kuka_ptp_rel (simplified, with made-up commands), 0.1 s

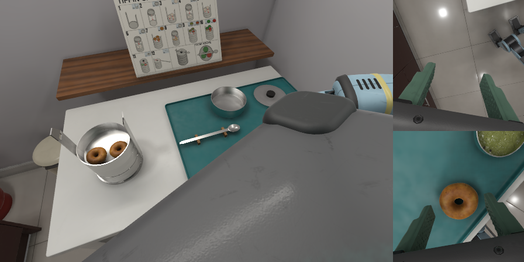R joints 114 105 -125 138 61 -67 104, 228 -429 44, 0 -1 -100, -91 -42 0, 69. L joints 122 73 -74 126 -74 108 8, 368 339 318, 0 0 -100, -74 -67 0, 62. Torso joints 428. Base. Head -39 54. Camera 159 -46 568, 46 -37 -81, -63 -78 0

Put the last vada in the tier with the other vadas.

R: PTP_REL {A1 -1.59, A2 -1.13, A3 -0.10, A4 -0.80, A5 -0.88, A6 1.53, A7 0.93}
L: PTP_REL {A1 -0.18, A2 0.03, A3 -0.13, A4 0.03, A5 -0.14, A6 -0.15, A7 -0.05}
SET_torso({t1 1.0})
